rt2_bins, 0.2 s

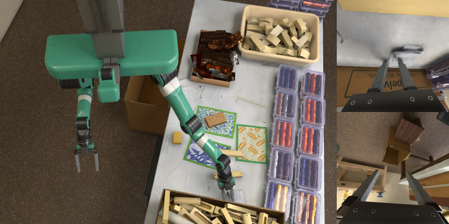R 261 -200 114, 71 0 -71, 0 100 0, 80. L 436 505 17, 54 18 -82, -19 98 9, 30. Base. Camera 906 157 1845, -48 3 -88, 7 100 0

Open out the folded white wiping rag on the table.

0 128 128 128 128 128 128 0 128 130 128 127 129 128 189 128 128 128
